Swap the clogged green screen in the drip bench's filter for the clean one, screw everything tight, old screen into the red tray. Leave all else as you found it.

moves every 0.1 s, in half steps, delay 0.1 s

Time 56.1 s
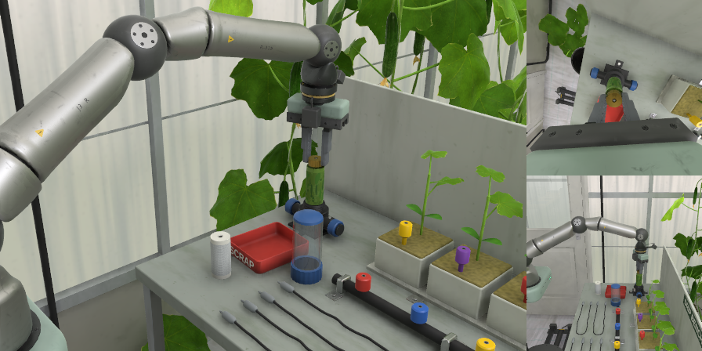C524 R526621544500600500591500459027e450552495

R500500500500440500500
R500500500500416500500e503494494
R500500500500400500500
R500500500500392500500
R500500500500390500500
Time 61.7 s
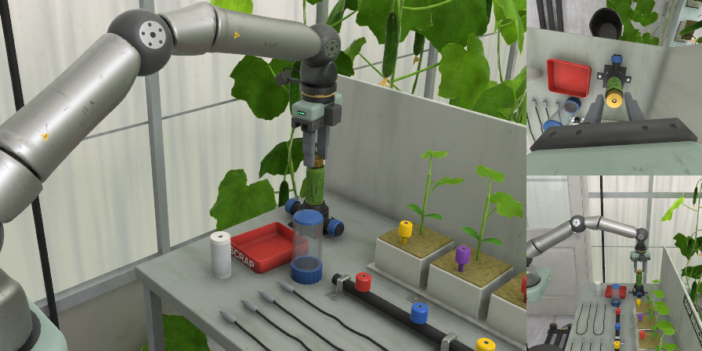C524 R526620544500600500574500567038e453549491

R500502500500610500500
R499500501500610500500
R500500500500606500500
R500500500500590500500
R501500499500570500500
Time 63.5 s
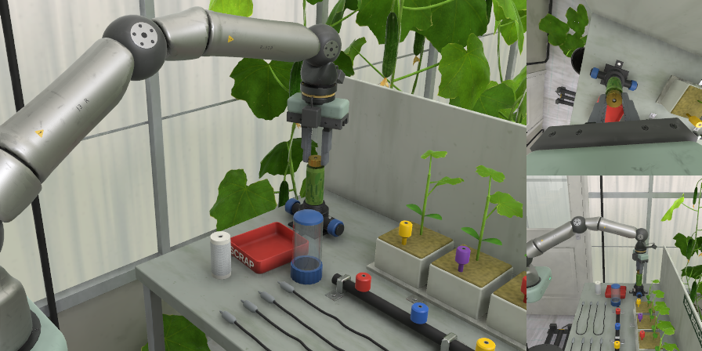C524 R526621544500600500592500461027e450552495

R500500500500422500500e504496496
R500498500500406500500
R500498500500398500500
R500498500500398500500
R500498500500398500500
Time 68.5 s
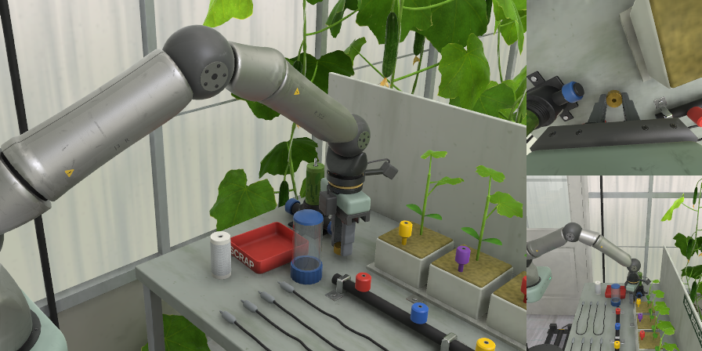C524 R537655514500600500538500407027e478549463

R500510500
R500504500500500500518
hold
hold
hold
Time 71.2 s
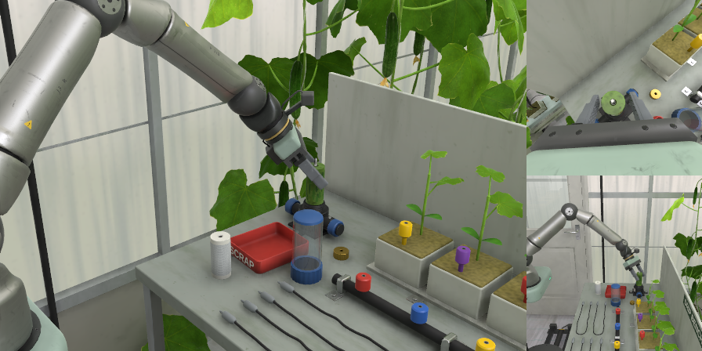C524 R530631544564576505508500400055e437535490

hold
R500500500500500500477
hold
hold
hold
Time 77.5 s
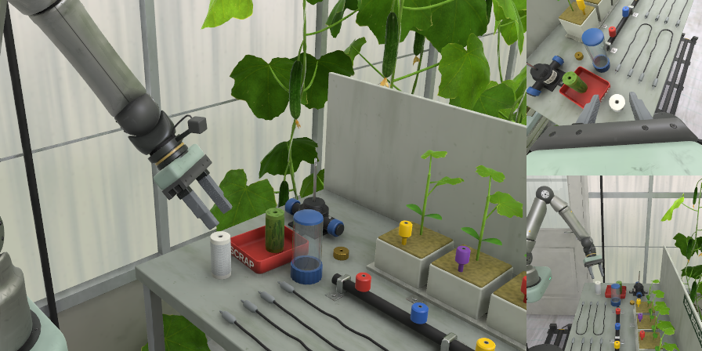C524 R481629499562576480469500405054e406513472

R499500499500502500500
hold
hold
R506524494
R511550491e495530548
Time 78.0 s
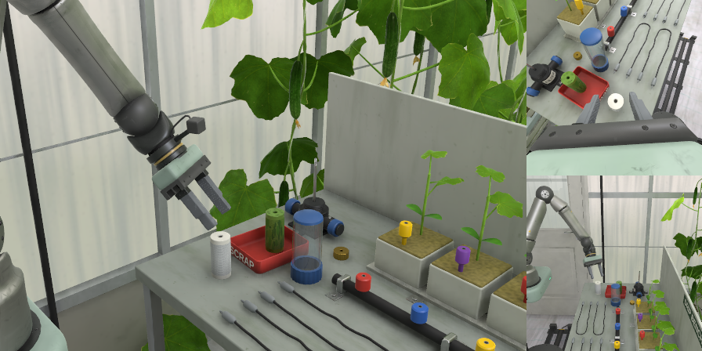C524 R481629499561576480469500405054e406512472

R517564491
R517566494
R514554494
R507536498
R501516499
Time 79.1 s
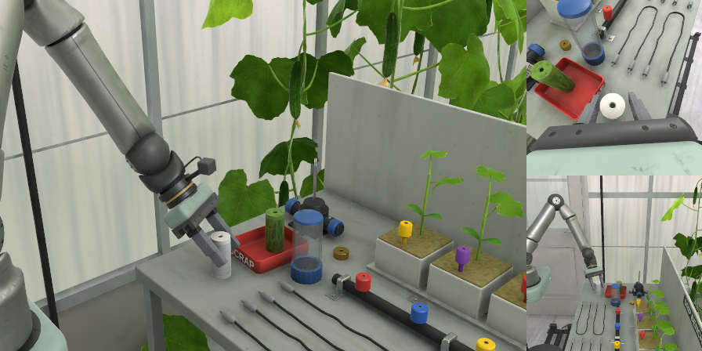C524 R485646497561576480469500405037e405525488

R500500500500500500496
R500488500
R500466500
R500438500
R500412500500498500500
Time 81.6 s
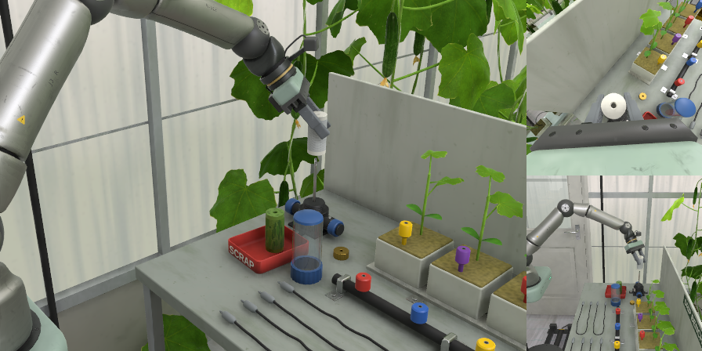C524 R530604543564576492488500401035e434529486

hold
R499508501
R499518501
R500522500
R500520500
R499520499
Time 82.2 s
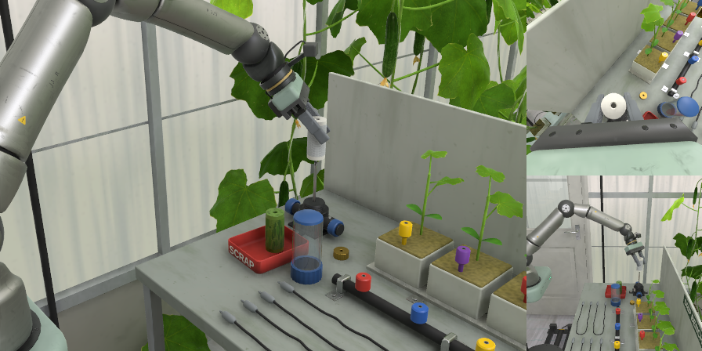C524 R530608543564576492488500401035e434531487

R499526499
R500540500
R500552500
R500560500
R500558500
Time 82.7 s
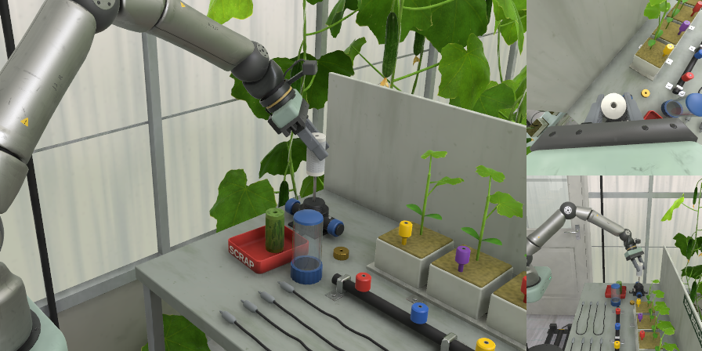C524 R530617543564576492488500401035e434534490

R500554500e498526523
R500544500
R500532500
R500520500
R500510500
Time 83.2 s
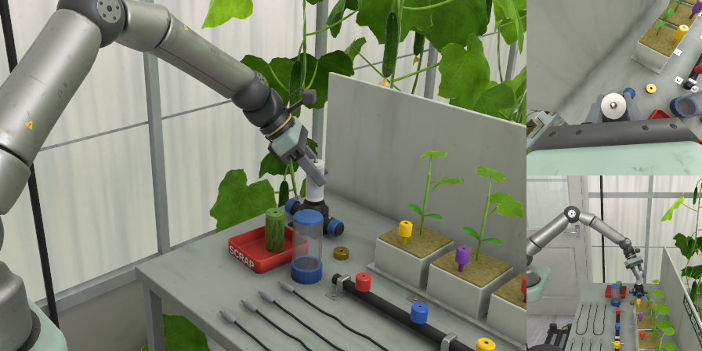C524 R530630543564576492488500401035e435540495

hold
R500500500
hold
R500500500500500500519
hold
hold
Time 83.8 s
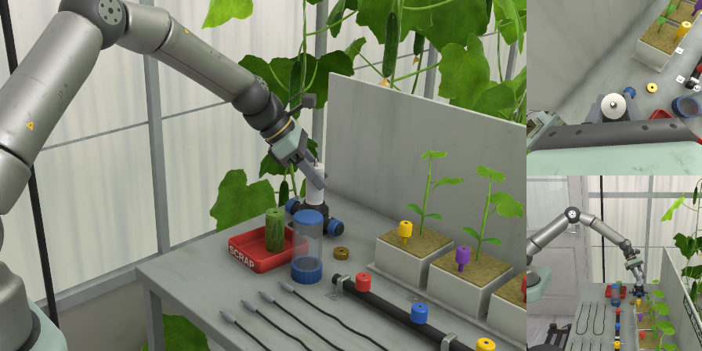C524 R530632543564576492488500401047e435540495

hold
R497498500
R482486502
R466470504
R451456502499498501500
R448450497496496507500
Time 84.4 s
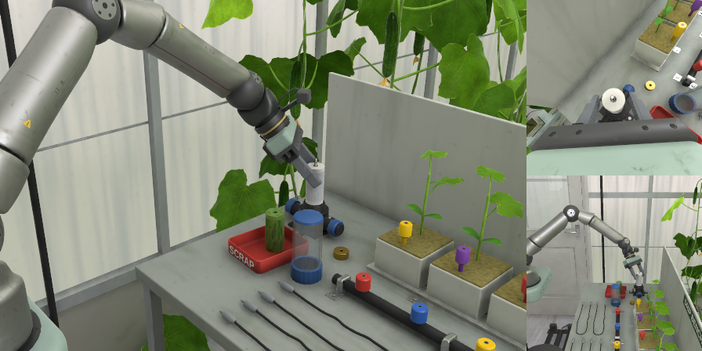C524 R526628543564576492488500401054e432538494

R470462477495490517500
R501478459493486527497
R526492450492482531500
R536500448494480533500
R539502448495480531500
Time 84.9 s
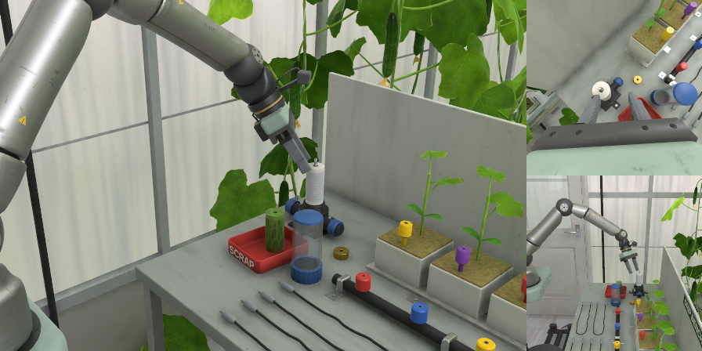C524 R522620536551586494499493400051e437527482

R539504448495480531497
R536510451496480533500
R536518451498480531500
R534530453499478530500
R529546458499478530500
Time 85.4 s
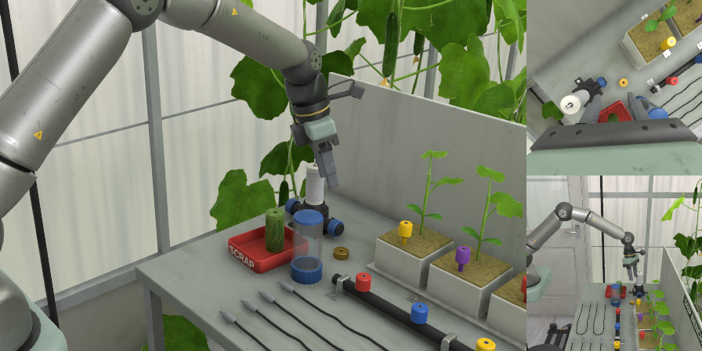C524 R533623521521598498523493403048e460531467

R522568468501482528500
R515580478503486523497
R508566489502490513500
R501542496500494506500e516526507
R499524501
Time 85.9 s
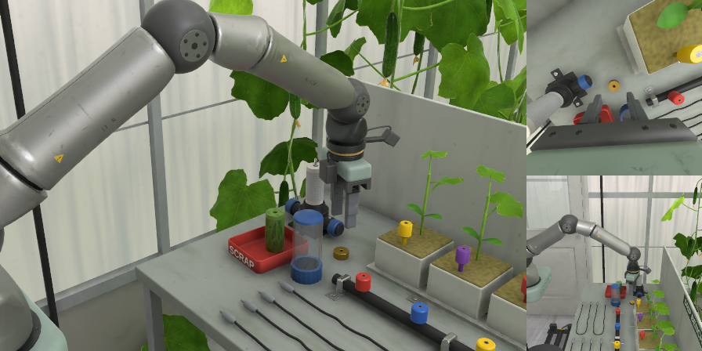C524 R537640515501600500537499407045e472542465

R500514500
R501506499500500500500
R499502499
hold
hold
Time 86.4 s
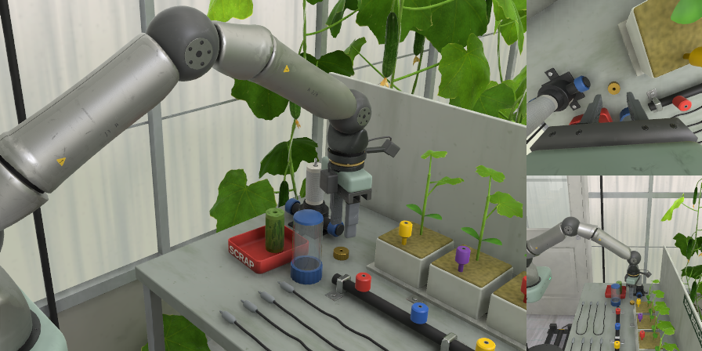C524 R537643515501600500538500407045e473543465

hold
R500520500
R499540499
R499552499
R500552500
R500542500
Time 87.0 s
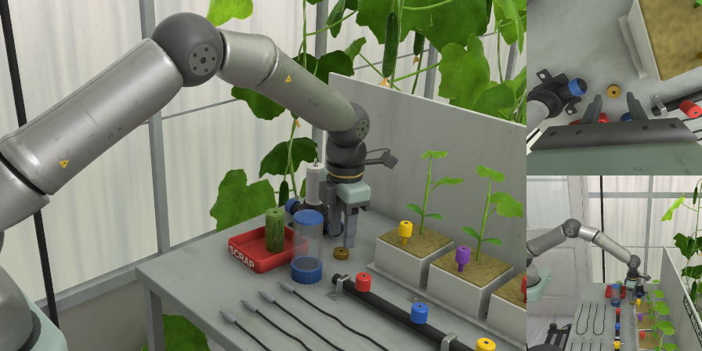C524 R537650514501600500538500407045e474546466

R500528500
R500512500
hold
hold
hold
R500500500500500500460
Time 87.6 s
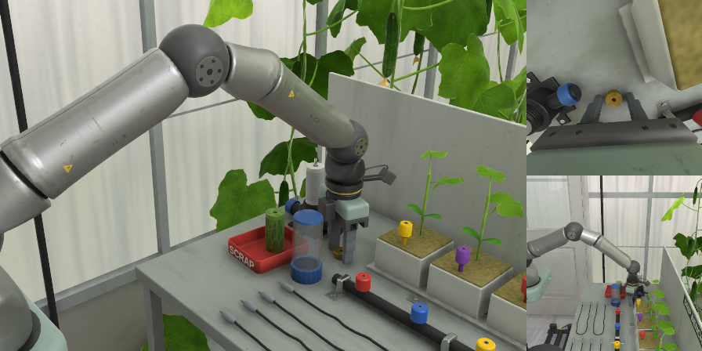C524 R537656514501600500538500407045e476550467

R500500500500500500460
R500500500500500500467
hold
R500488500
R500468500
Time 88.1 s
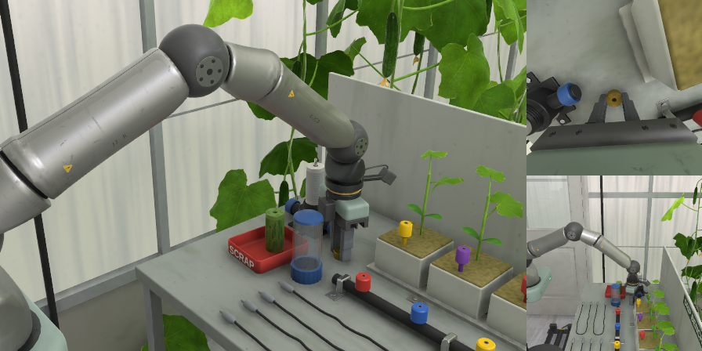C524 R537656514501600500538500407027e476550467

R500442500
R500420500
R499404501
R499398501
R497398509e474466495
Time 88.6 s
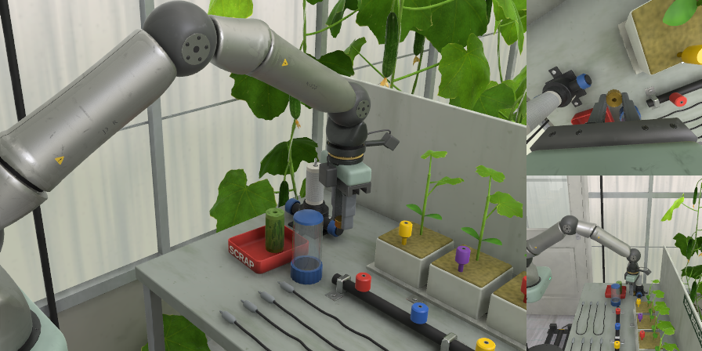C524 R537636515501600500538500407027e472542464

R493400516500498503500e476472502
R487408534e479484510
R478424554500498500500
R470448574
R464476587500498500500
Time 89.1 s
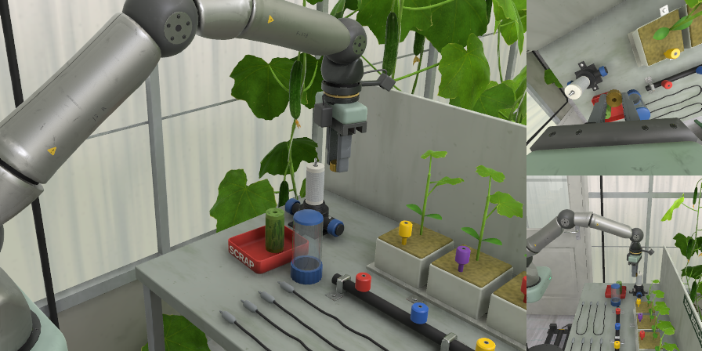C524 R533612524500600500539500408027e466535465

R466496584
R472506573500498500500
R480514553
R488528530
R495526511
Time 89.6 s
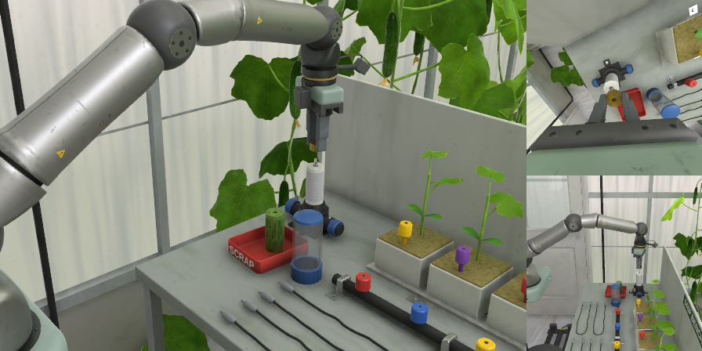C524 R525613543500600500540500408027e464543476

R499512501
hold
hold
hold
R501508501
R504516501
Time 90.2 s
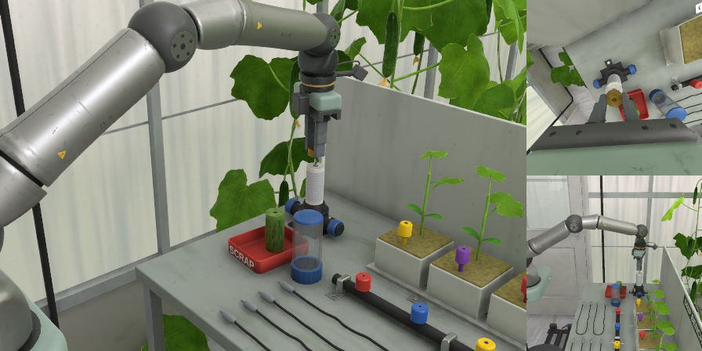C524 R525616543500600500540500408027e464544477

R504518501
R500516500
R500516500
R500514500
R500508500
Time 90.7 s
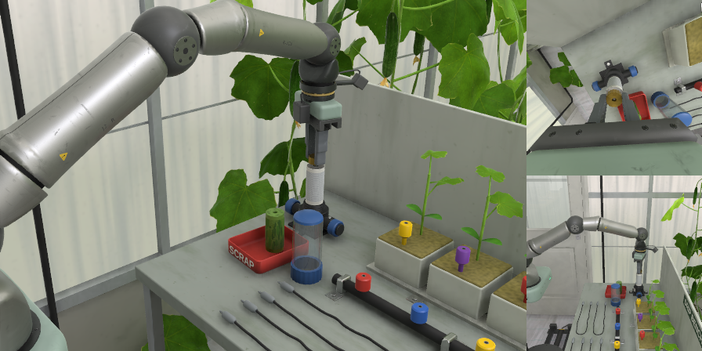C524 R525620544500600500540500408027e465546478

hold
hold
R500504500500526500500
R500504500500556500500
R500504500500580500500
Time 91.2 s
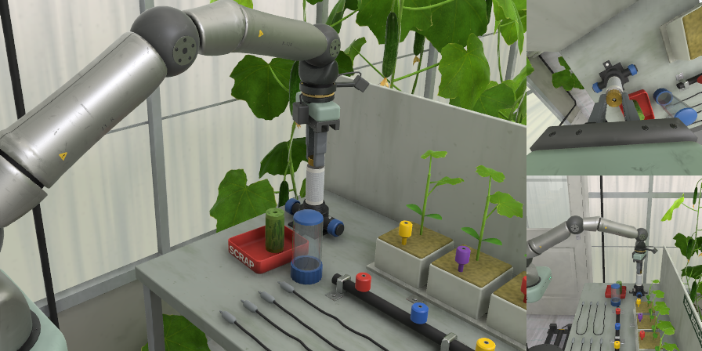C524 R525621544500600500527500404027e464546478

R500504500500598500500
R501504499500606500500
R501502499500608500500
R501502499500608500500
R500502497500608500500
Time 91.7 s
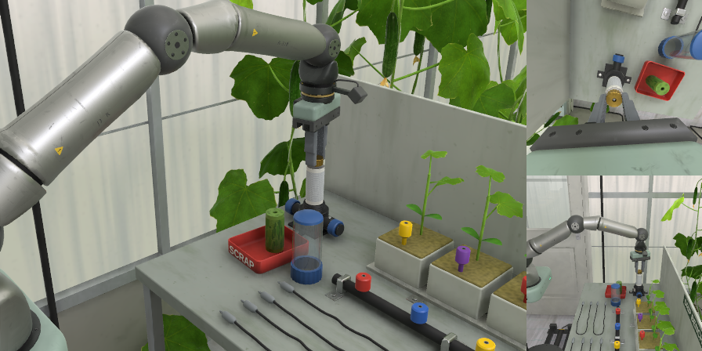C524 R525621544500600500439500421027e462546481

R500502497500608500500
R500502497500606500500e483502517
R500502497500606500500
R498502496499608501500
R498502496499608501500
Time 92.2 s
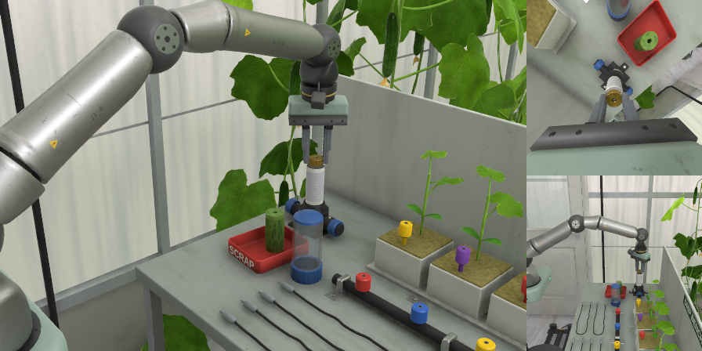C524 R526621544500600500400500509027e458547485

R498502496499608501500
R497502497499608501500
R497502497500606500500
R497502497500606500500
R497502497500608503500
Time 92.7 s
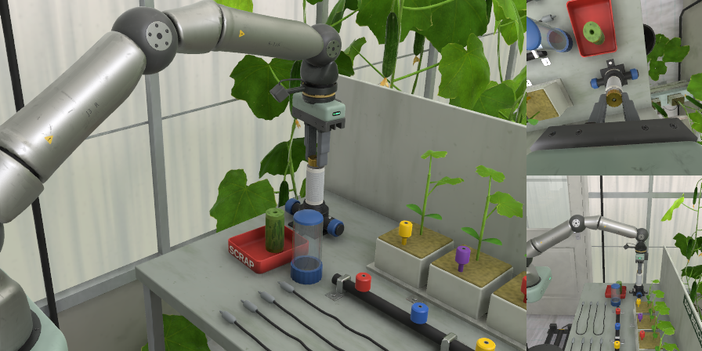C524 R526621544501600500454500589027e455548489

R496502499500608503500
R496502499500606500500e483508517
R496500499500606500500
R496500499501608501500
R497500500501608501500
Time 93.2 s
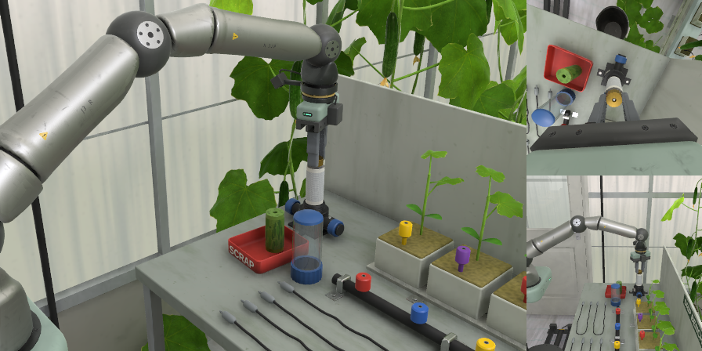C524 R526621544500600500551500586027e452550492

R497500500500606500500
R497500500500606500500
R497500500501608501500
R499500501500606500500
R499500501500602500500e488514516
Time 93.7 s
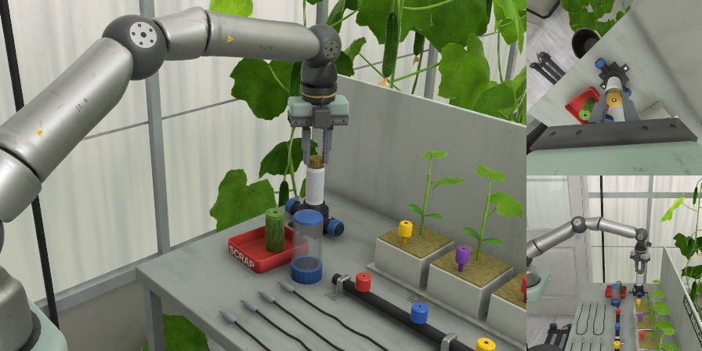C524 R526621543500600500600500502027e450552495

R499500501500588500500
R499500501500568500511
R499500501500538500500
R500500500500512500500
hold
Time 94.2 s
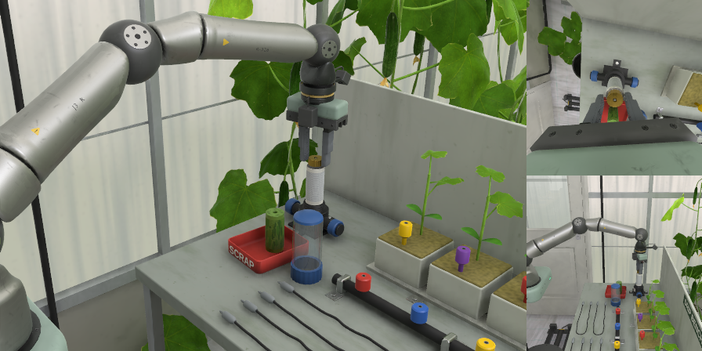C524 R525621544500600500583500444038e447554498

hold
R500500500500500500500
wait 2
R500500500500472500500
R500500500500442500500
R500500500500416500500
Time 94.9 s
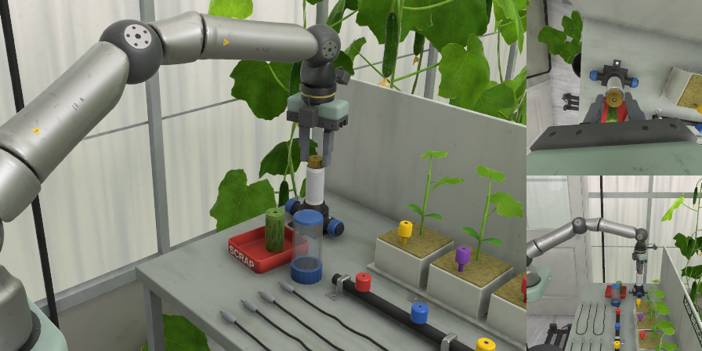C524 R525621544500600500587500451038e448554497

R500500500500400500500
R501500501500392500500
R500500500500390500500
R500500500500390500500e507492493
R500500500500390500500
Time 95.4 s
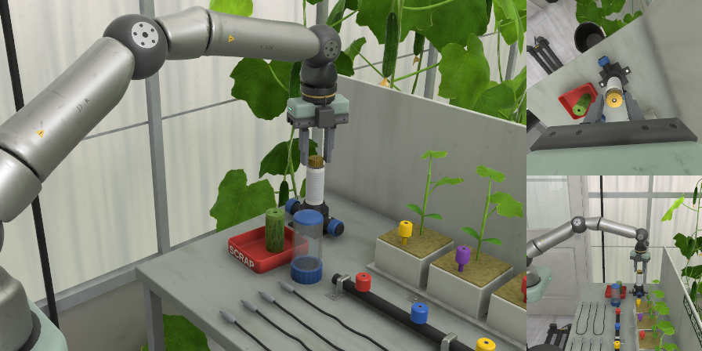C524 R526621544500600500591500540038e450551494

R500500500500390500500
R500500500500392500500
R500500500500392500500
R500500500500390500500
R500500500500390500500
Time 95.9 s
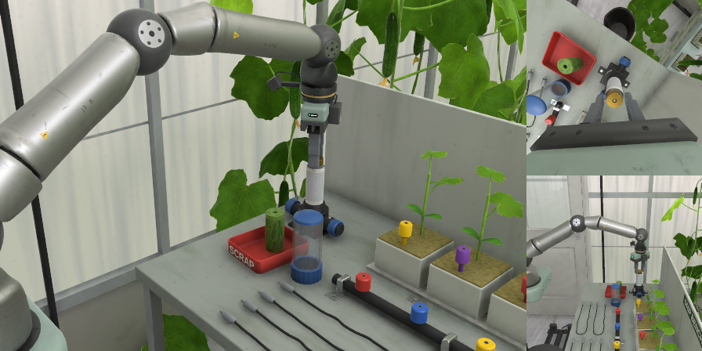C524 R526621544500600500512500599038e453549491

R500500500500390500500
R500500500500390500500e507498493
R500498500500392500500
R500500500500392500500
R501500499500390500500
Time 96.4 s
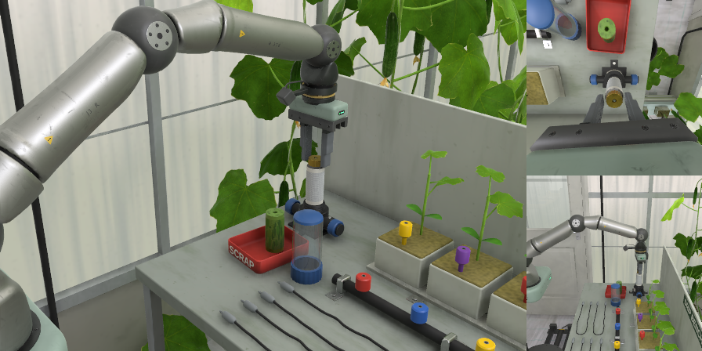C524 R525621544500600500420500560038e456547488

R500500500500390500500
R499500501499390499500
R500500500499390499500
R501500499500392500500
R501500501500392500500
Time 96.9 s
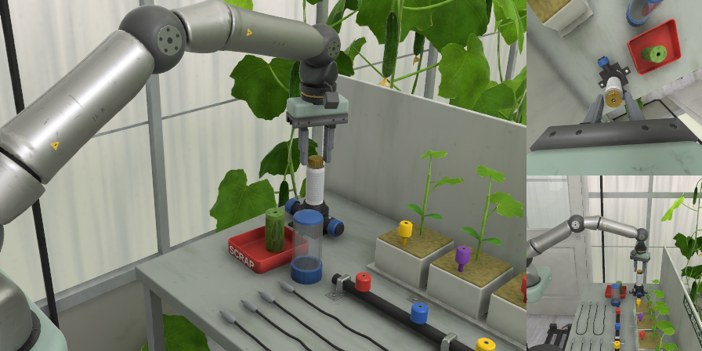C524 R525621544500600499408500461038e459546484

R500500500500390500500
R499500501500390500500
R501498499500394500500
R500500500500410500500
R500500500500430500500
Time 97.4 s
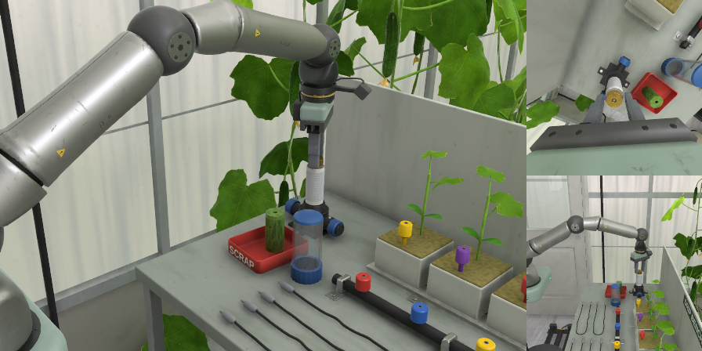C524 R526621544501600500486500401038e463546480

R500500500500460500500e500500500
hold
hold
R501500499500500500462
hold
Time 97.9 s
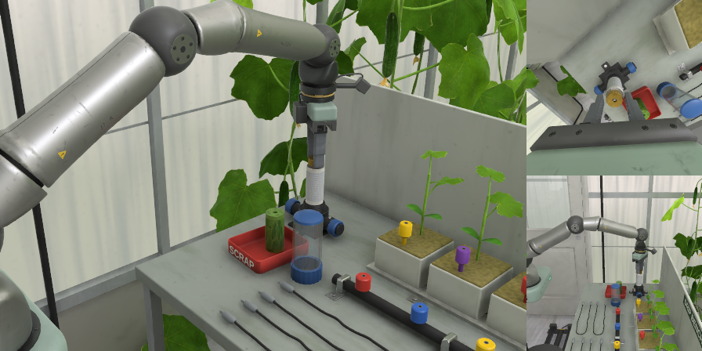C524 R526621544501600500519500402038e464546479

hold
hold
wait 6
R501500499500526500500
R501500499500556500500
R501502499500578500500
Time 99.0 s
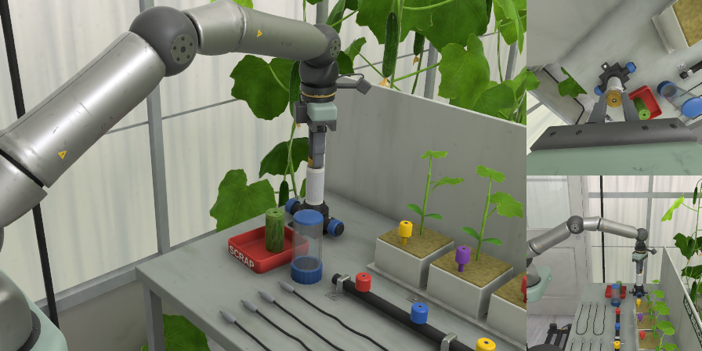C524 R526621544500600500512500401027e464546479

R501502499500594500500
R501502499500602500500
R501502499500604500500
R501502499500602500500
R501502499500602500500
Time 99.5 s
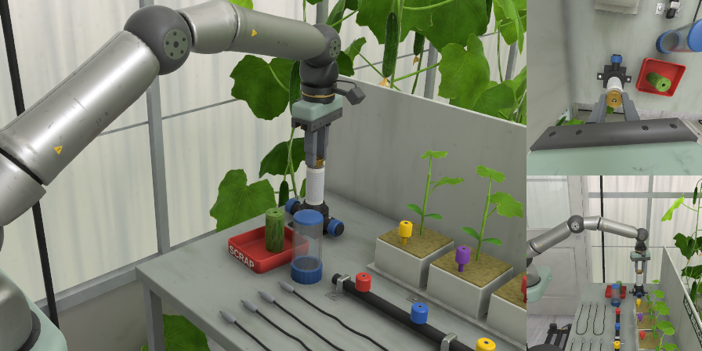C524 R526621544500600500432500427027e461546482

R501502499500604500500
R501502499500604500500
R501502499500604500500
R501502499500604500500e485506519
R501502499500602500500
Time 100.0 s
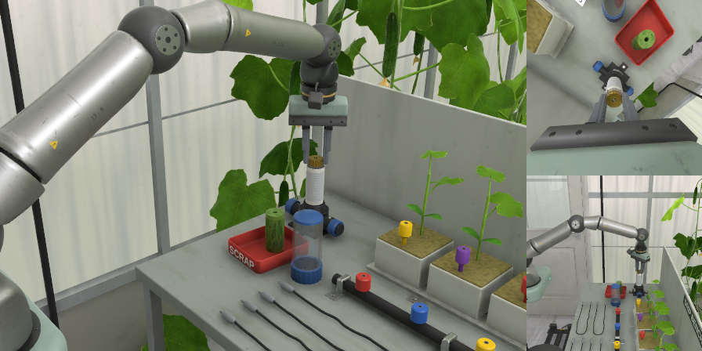C524 R526621544500600500401500515027e458547485

R501502499500602500500
R501502499500602500500
R501502499500604500500
R501502499500604500500
R501502499500602500500
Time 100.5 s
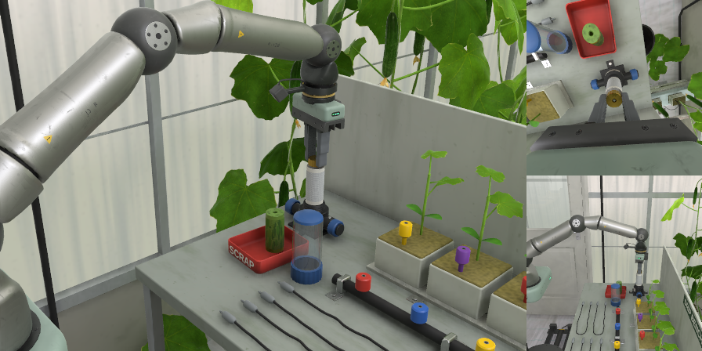C524 R526621544500600500456500590027e455548489

R501502499500602500500
R501502499500604500500
R501502499500604500500
R501502499500602500500
R501502499500602500500e488512516
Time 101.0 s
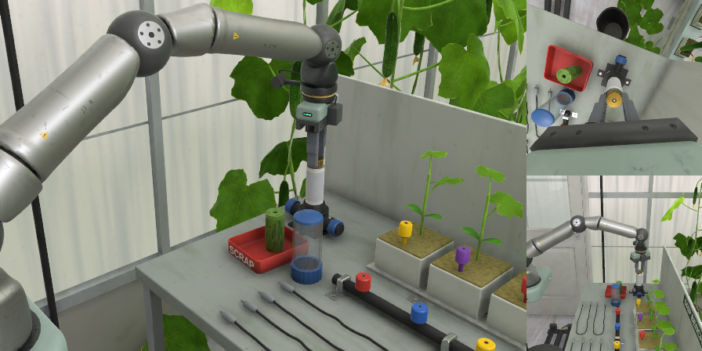C524 R526621544500600500550500587027e452550492

R501502499500602500500
R501502499500604500500
R501502499500604500500
R501502499500602500500
R501502499500598500500
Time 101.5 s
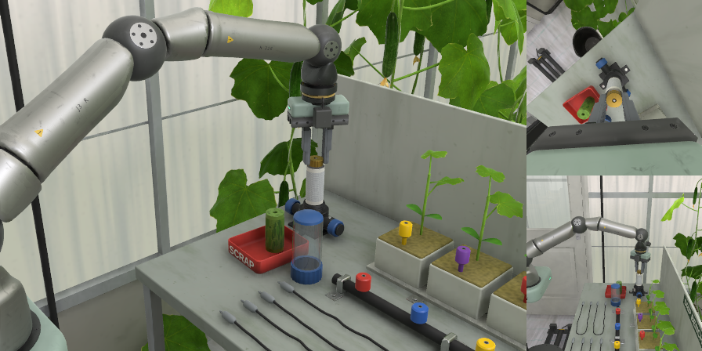C524 R526621544500600500600500508027e449552495

R501502499500586500500
R501502499500566500511
R501502499500536500500
R501500499500512500500
hold
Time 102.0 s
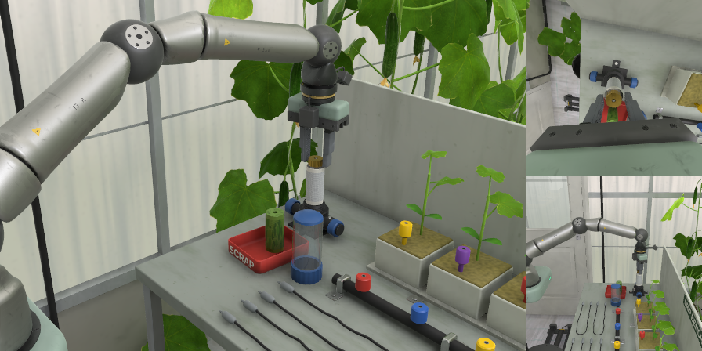C524 R526621543500600500582500443038e448554497

hold
hold
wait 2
R500500500500472500500
R500500500500442500500e501498499
R500500500500418500500
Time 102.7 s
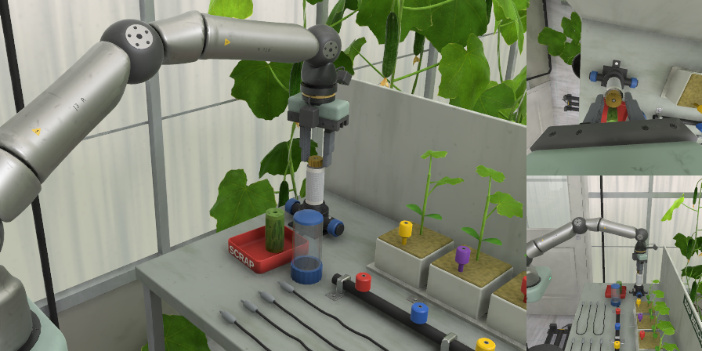C524 R526621544500600500586500450038e448554497

R499502501500400500500
R500500500500392500500
R499500499500390500500
R500500500500390500500
R500500500500390500500
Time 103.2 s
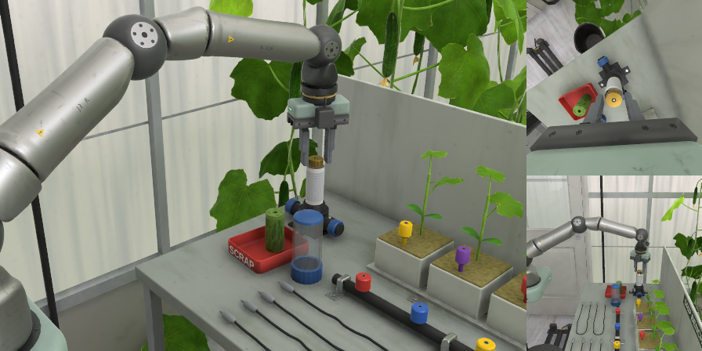C524 R526621544500600500592500539038e450551494

R501500499500390500500
R500500500500390500500e507496493
R500500500500392500500
R500500500500390500500
R500498500500390500500
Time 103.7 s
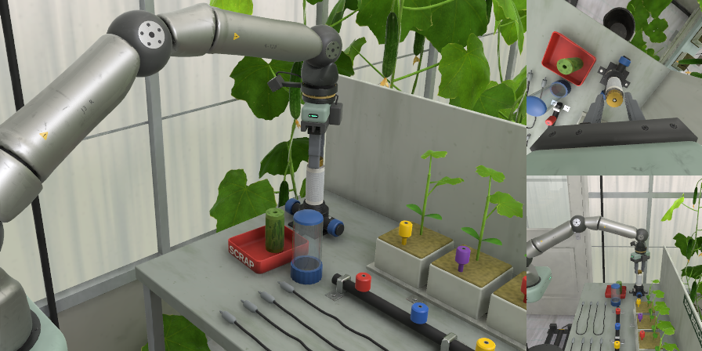C524 R526621544500600500503500600038e454549491

R500500500500390500500
R500502500500392500500
R501500499500392500500
R500498500500390500500
R500500500500390500500
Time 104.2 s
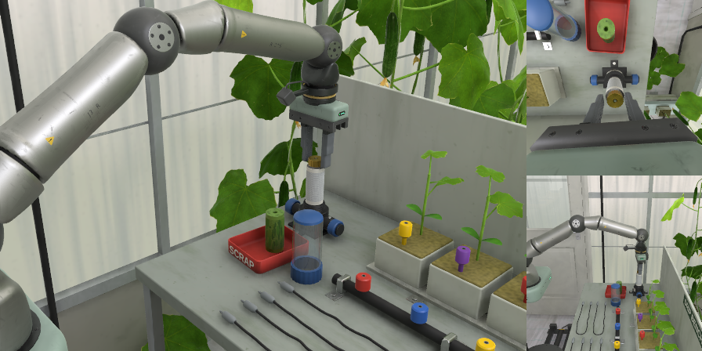C524 R526621543500600500421500562038e456548487

R500500500500390500500
R500500500500390500500
R500500500500392500500e505496491
R500500500500392500500
R499500501500390500500
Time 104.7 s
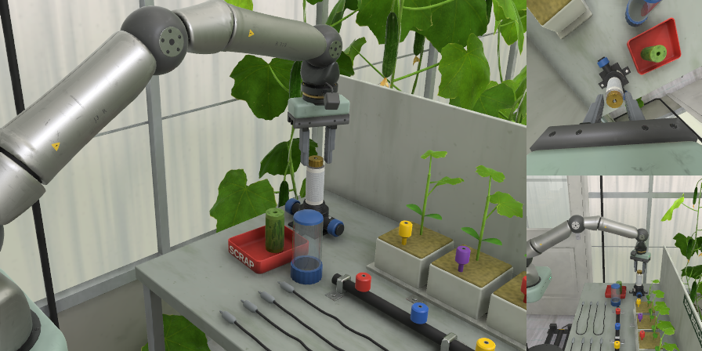C524 R526621543500600500407500463038e460547484

R500500500501390499500
R500500500501390499500
R500500500500394500500
R500500500500410500500
R500500500500430500500
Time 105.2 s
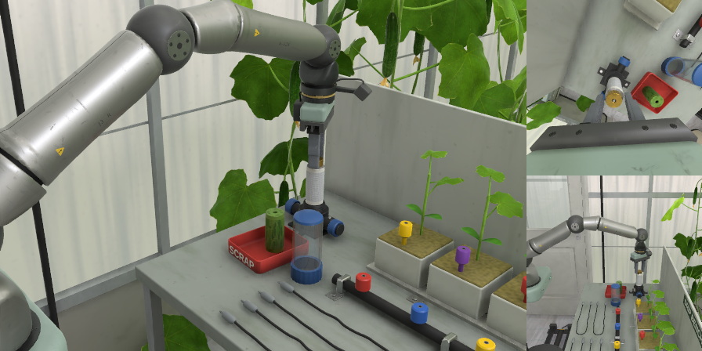C524 R526621544500600500484500401038e463546480

R500500500500460500500
hold
hold
R499500501500500500462
R500500500
